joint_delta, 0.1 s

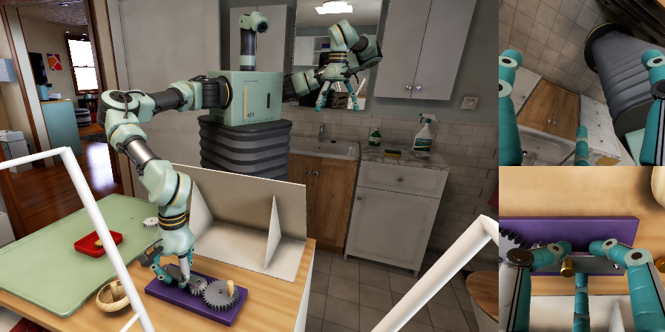R joints 86 71 -115 83 -108 72 -7, 436 -531 48, 0 0 -100, -100 2 0, 33, tips 0 -23 146, 18 8 145, -27 15 148. L joints 119 36 -85 120 -99 119 -44, 359 134 405, 0 0 -100, 0 -100 0, 142, tips 0 82 147, 71 -41 147, -71 -41 147. Torso joints 476. Base. Camera 942 -725 526, -73 59 -34, 62 78 2

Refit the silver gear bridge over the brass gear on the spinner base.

R495498501497503495501502t500498500i502501500m498501500 B500500500
